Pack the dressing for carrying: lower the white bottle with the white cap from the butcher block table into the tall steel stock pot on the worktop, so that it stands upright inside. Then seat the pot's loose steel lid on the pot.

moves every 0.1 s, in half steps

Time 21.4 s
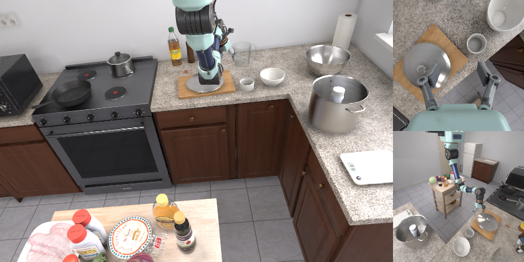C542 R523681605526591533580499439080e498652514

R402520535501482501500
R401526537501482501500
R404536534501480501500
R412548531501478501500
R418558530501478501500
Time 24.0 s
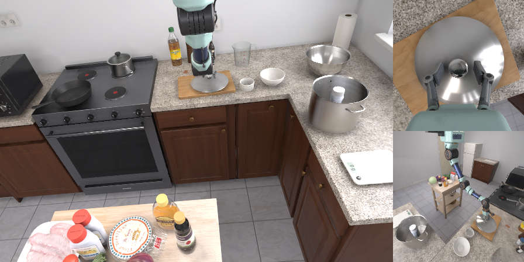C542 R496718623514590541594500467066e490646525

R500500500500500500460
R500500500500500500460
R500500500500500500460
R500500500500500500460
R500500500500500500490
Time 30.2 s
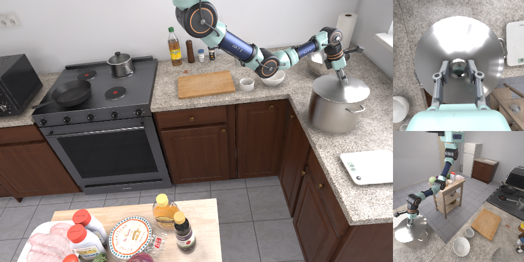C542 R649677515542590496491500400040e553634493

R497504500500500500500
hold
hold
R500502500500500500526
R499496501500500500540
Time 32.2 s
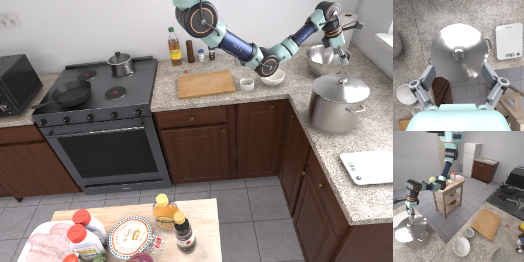C542 R642651516543590497491500400096e552634495

hold
hold
hold
hold
hold
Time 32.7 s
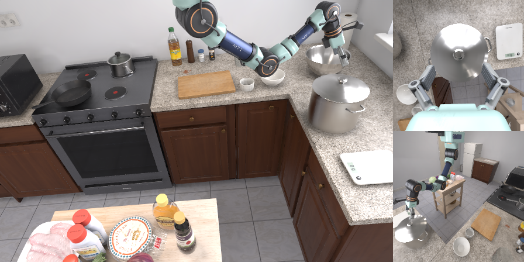C542 R642652516543590497491500400096e552634495

done
